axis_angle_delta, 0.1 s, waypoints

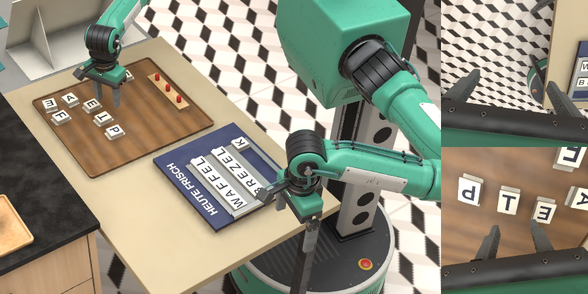R 633 -215 58, -1 1 -100, 61 -79 -1, 49. L 453 530 252, -1 0 -100, 0 -100 0, 110. Base. Camera 1032 1350 1421, -32 -65 -69, -91 40 4

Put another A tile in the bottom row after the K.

right position: 7.5 -7.7 -0.5; rotation: 0.00 -0.01 -1.00 17.0
left position: 0.0 0.0 0.0; rotation: -0.64 -0.77 -0.03 0.5
base: 0.0 0.0 0.0
